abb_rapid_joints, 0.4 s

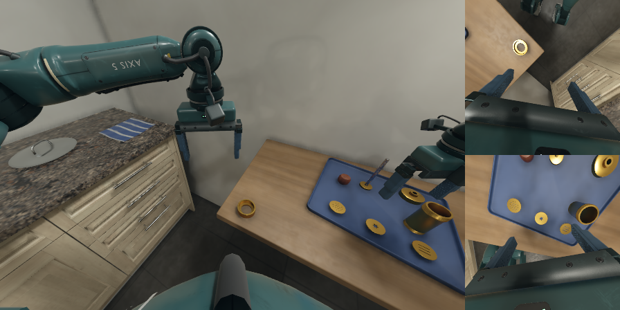R joints 75 89 -59 117 -83 104 -151, 338 -415 160, 0 0 -100, 0 -100 0, 110. L joints 109 23 -89 98 -69 97 -101, 411 50 218, -3 0 -100, -6 100 0, 110. Torso joints 414. Base. Camera 115 0 453, 78 0 -63, 0 -100 0
T_ROB_R: MoveAbsJ [74.5,89.0,-58.9,117.3,-83.1,103.9,-150.7], vmax, fine, tool0;
T_ROB_R: g_MoveTo 110.0;
T_ROB_L: MoveAbsJ [109.4,23.4,-88.8,97.7,-69.3,96.7,-100.7], vmax, fine, tool0;
T_ROB_L: g_MoveTo 110.0;
Set_torso [414.1];
Set_base [0.0,0.0,0.0];

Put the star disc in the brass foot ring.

T_ROB_R: MoveAbsJ [68.1,91.4,-63.7,119.5,-87.6,93.6,-151.9], vmax, fine, tool0;
T_ROB_R: g_MoveTo 72.0;
T_ROB_L: MoveAbsJ [107.0,24.8,-89.4,96.3,-63.9,95.8,-88.3], vmax, fine, tool0;
Set_base [-0.1,0.0,0.0];
